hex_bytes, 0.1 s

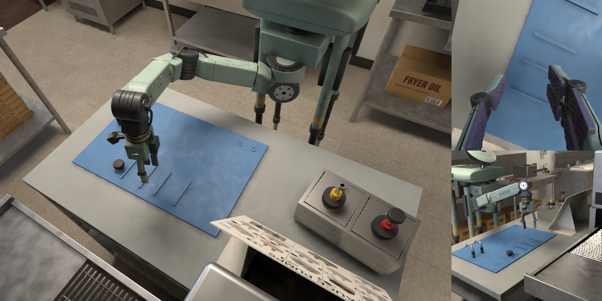R -268 736 475, -9 99 -8, 10 9 99, 54. Base. Camera 1774, -4 81 59, 100 5 0

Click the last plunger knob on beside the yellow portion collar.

8F78808727F88028228C6800800800
